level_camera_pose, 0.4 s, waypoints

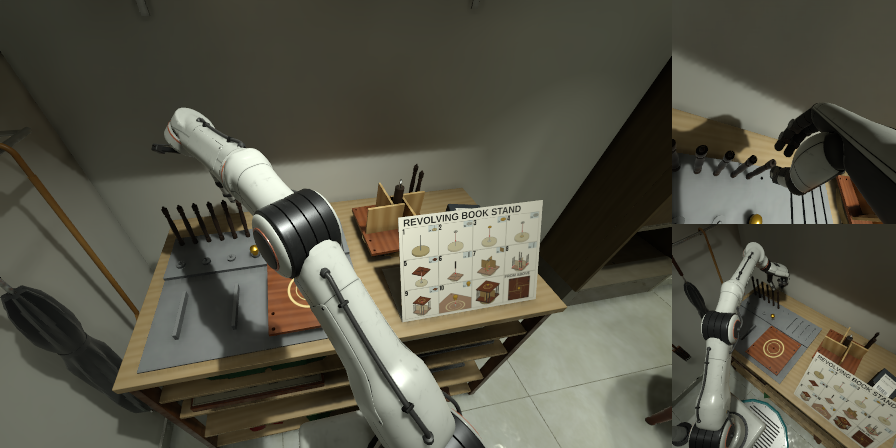R -318 531 733, 1 100 0, 15 0 99, 29, tips 22 41 177, 34 91 178, 9 91 178, -14 57 94, -30 55 84. Base. Camera 1567, 0 67 74, 100 0 0
R421633433501600500515500599029t500500500i500500500m500500500r500500500l500500500 B500500500

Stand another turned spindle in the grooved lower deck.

R421640433501600500515500599029r500501499
